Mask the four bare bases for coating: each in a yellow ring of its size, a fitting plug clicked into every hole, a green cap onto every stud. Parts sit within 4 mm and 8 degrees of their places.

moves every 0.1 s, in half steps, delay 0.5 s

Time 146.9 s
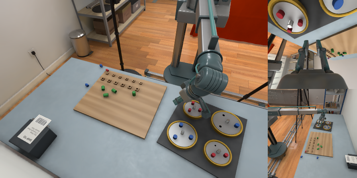C548 R539639352480591537412500453025e557588355

R377502549500490500500
R379502548501490502500
R379502548501492502500
R379500548501492502500
R379500548500492500500
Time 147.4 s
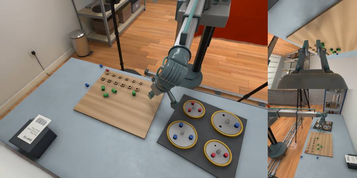C548 R511639363478591536415500448025e534588366

R379502548500490500500
R379502548500492500500
R379502548500492500500
R379500548500492500500
R379502548501490502500
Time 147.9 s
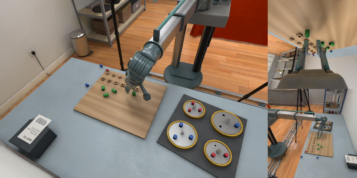C548 R484640374476591534418500442025e510589376

R379504548501492502500
R383510547501492502500
R388516546500492500500
R405526538
R425534528498494501500
